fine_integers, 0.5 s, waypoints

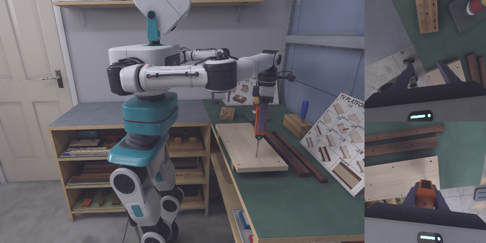R 498 -13 192, -2 -1 -100, 1 -100 1, 42. L 301 420 173, 0 0 -100, 100 3 0, 81. Base. Camera 412 -894 542, -24 90 -36, 97 25 -2
49814,-1342,19239,31357,162,-347,4182,30068,42035,17308,-21900,-22524,29,8052,0,0,0

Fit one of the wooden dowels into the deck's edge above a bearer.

49774,-1468,20040,31396,-218,-375,3170,30995,45120,16047,-21890,-22513,55,6752,7,4,3
